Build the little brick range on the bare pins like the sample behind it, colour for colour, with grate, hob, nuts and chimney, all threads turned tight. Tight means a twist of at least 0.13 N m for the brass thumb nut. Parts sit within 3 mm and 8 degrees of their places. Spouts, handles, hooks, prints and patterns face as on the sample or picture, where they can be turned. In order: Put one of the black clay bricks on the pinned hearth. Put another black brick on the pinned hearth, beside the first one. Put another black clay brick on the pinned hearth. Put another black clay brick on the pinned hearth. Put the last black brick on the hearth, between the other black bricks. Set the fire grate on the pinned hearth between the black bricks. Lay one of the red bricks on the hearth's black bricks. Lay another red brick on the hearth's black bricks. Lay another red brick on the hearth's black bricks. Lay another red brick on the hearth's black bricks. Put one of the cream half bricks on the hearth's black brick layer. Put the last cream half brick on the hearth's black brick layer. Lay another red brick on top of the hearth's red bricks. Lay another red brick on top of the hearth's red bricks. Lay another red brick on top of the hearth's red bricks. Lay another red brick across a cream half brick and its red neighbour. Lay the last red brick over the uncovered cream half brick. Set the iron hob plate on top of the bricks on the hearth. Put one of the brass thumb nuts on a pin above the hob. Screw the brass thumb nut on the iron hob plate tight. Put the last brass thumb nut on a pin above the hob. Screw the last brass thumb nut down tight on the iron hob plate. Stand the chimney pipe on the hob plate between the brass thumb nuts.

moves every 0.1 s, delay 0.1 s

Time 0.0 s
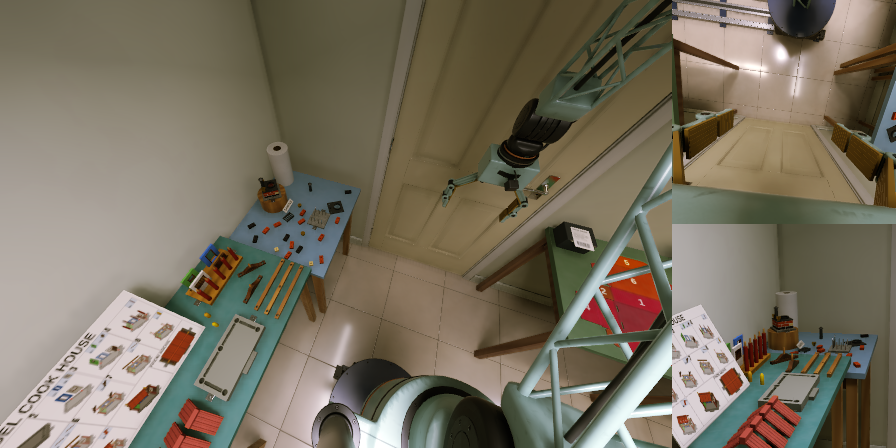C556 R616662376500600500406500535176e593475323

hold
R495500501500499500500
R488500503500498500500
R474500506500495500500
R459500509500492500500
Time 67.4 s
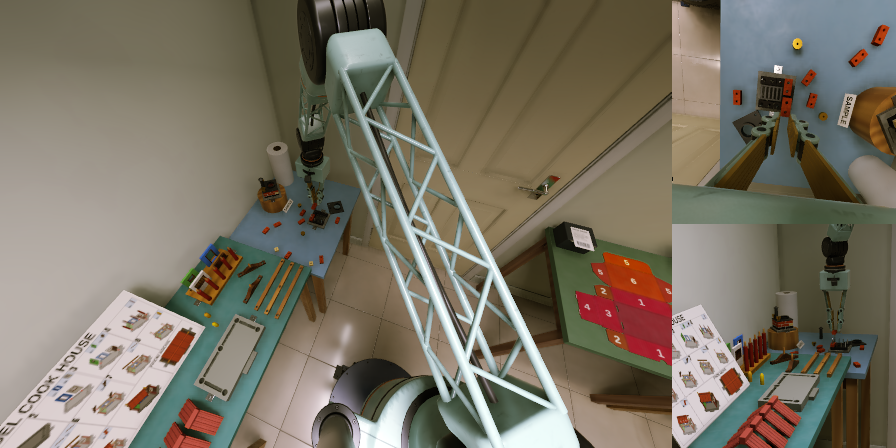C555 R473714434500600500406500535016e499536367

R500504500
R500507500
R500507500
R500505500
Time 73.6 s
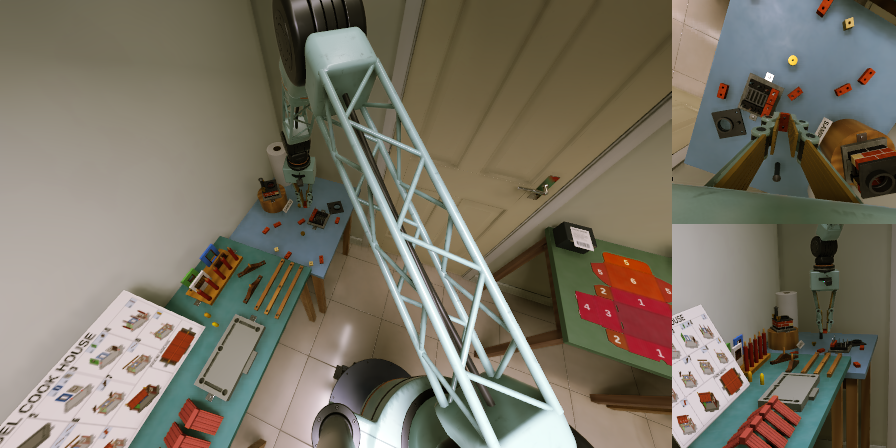C556 R463711429499600501400499491017e492532363

R520500498500460499500
R520501498500461499500
R519500498500461499500
R519500498499461499500
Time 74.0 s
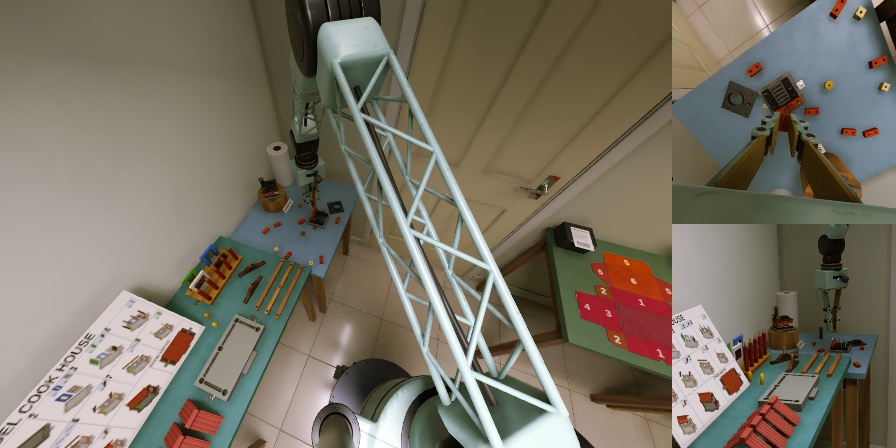C555 R471711428500600501421500439017e497530364

R518503498499464499500
R516508498500469500500
R510514499500478500500
R505516500500489500500
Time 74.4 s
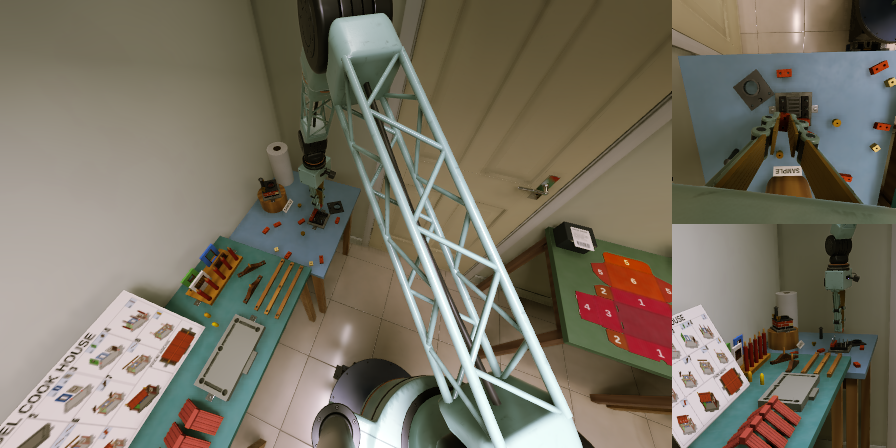C556 R478713427500600500459500409017e501531365

R502514500500496499500
R501508500
R500502500
hold
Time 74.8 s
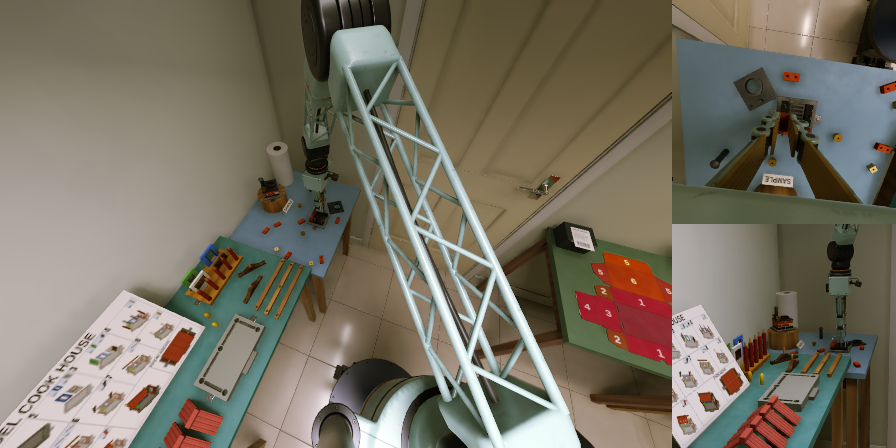C555 R479718427500600500465500406017e500534367

hold
hold
R500503500
R500507500500499501500
R501513500
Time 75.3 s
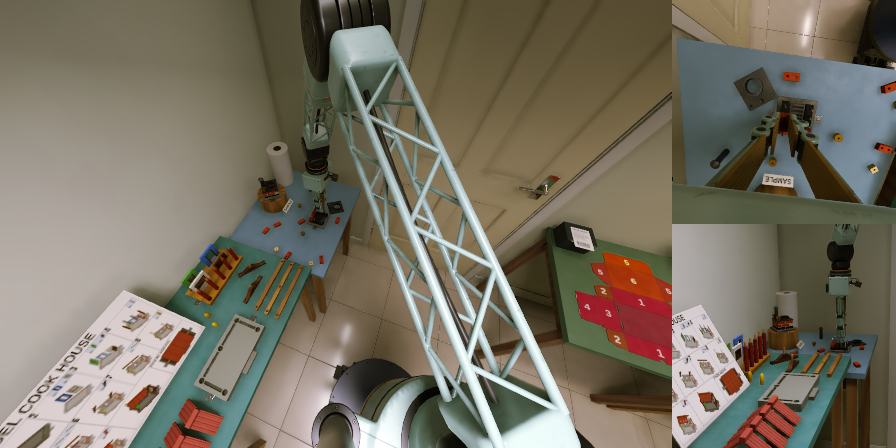C555 R478719427500600500465500406017e500535367

R501516500
R500515500
R500511500
hold
